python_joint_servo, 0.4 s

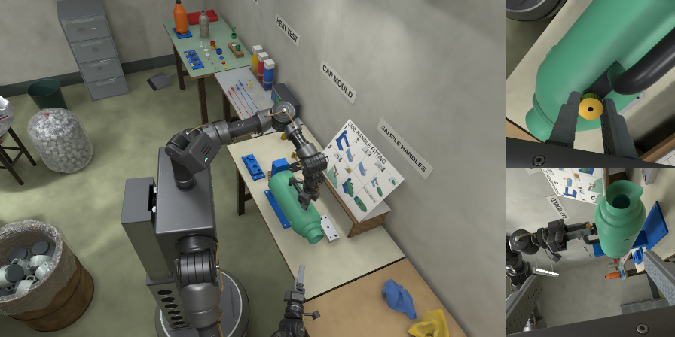R joints 3 47 -25 107 -29 28 -55, 443 -186 238, 36 93 0, 0 0 -100, 110. L joints 100 14 -114 91 -68 9 122, 545 128 255, 0 0 -100, 71 70 0, 24. Torso joints 843. Base. Camera 145 -686 1505, 12 64 -76, 99 -15 3
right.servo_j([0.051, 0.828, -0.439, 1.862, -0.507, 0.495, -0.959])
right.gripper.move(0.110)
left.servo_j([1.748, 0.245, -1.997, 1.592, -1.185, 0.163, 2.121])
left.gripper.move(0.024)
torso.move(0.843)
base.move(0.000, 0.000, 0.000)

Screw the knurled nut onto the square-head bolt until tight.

right.servo_j([0.052, 0.828, -0.440, 1.861, -0.508, 0.495, -0.959])
left.servo_j([1.744, 0.245, -1.998, 1.588, -1.184, 0.161, 2.118])
left.gripper.move(0.012)
